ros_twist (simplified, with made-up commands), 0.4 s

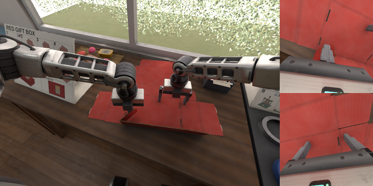R 499 -92 15, 0 0 -100, 0 -100 0, 110. L 392 93 55, 9 0 -100, 12 -99 1, 0. Base. Head 8 50. Camera 113 11 500, 65 9 -76, 15 -99 0

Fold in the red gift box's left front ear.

right_twist: {linear: {x: 0.000, y: 0.000, z: 0.000}, angular: {x: 0.00, y: 0.00, z: 0.00}}
right_gripper: {position: 0.110}
left_twist: {linear: {x: -0.054, y: -0.064, z: -0.009}, angular: {x: 0.01, y: -0.01, z: -0.24}}
left_gripper: {position: 0.001}
cmd_vel: {linear: {x: 0.000, y: 0.000}, angular: {z: 0.000}}
head: {pan: 0.00, tilt: 0.00}
